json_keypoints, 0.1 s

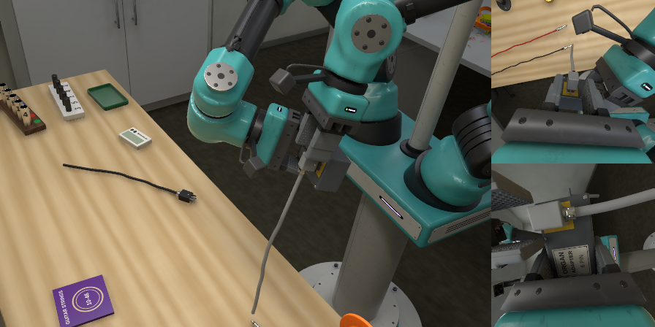R 489 198 356, -75 62 -22, 30 2 -95, 60. L 531 237 409, 29 2 -96, -24 -97 -9, 34. Camera 922 701 836, -40 -68 -62, -89 46 7
{"right": {"points": [578.8, 124.0, 382.5, 476.5, 197.5, 393.8, 500.6, 199.4, 317.7]}, "left": {"points": [495.7, 234.7, 523.9, 524.5, 210.7, 406.7, 537.6, 263.1, 411.7]}}

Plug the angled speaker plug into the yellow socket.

{"right": {"points": [578.7, 123.9, 383.0, 477.8, 197.5, 389.7, 499.0, 199.3, 323.1]}, "left": {"points": [485.9, 234.5, 543.7, 503.3, 195.0, 422.2, 540.1, 280.5, 436.2]}}
